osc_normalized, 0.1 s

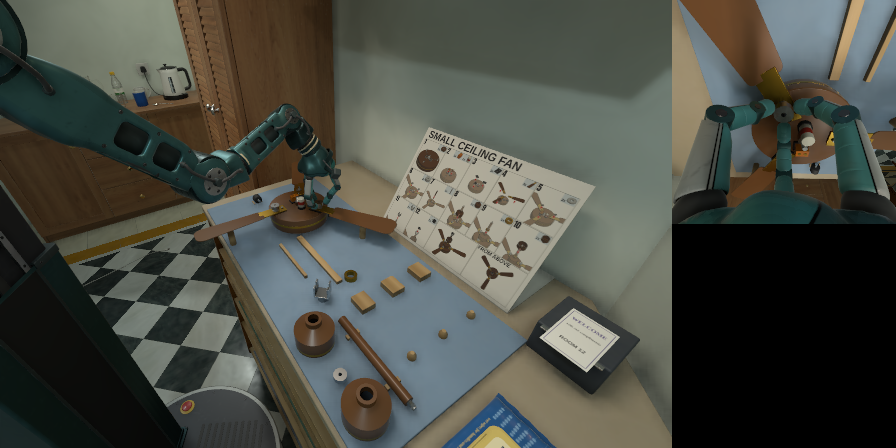R 423 403 94, -1 0 -100, -100 -5 1, 27, tips 0 -21 151, 19 11 151, -18 11 151. Base. Camera 441 -378 566, 3 81 -58, 100 -6 -2

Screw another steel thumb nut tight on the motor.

[0.000, 0.000, 0.000, 0.002, -0.007, 0.093, 0.60, 0.000, -0.006, 0.003, 0.006, 0.007, 0.004, -0.007, 0.002, 0.003, 0.000, 0.000, 0.000]
